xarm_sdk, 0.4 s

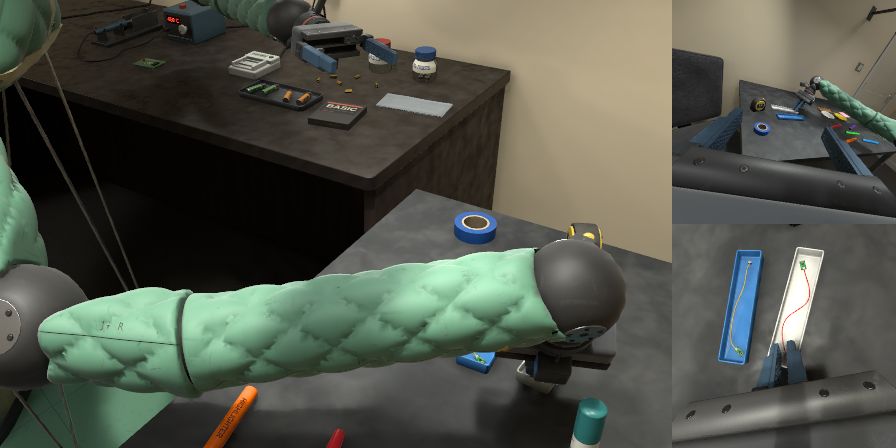R 849 -499 22, 10 48 -87, 98 -21 0, 10. L 665 -6 206, 56 -82 -7, -82 -57 11, 110. Camera 628 -1095 587, -1 85 -53, 100 -1 -2
right.set_servo_cartesian([848.9, -498.7, 22.1, -180.0, -29.5, 77.8])
right.set_gripper_position(75)
left.set_servo_cartesian([664.9, -5.6, 206.3, 123.6, -82.5, 0.9])
left.set_gripper_position(850)

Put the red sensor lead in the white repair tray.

right.set_servo_cartesian([848.9, -498.9, 41.8, -179.9, -29.5, 77.7])
right.set_gripper_position(76)
left.set_servo_cartesian([664.8, -5.8, 206.4, 123.1, -82.5, 1.4])
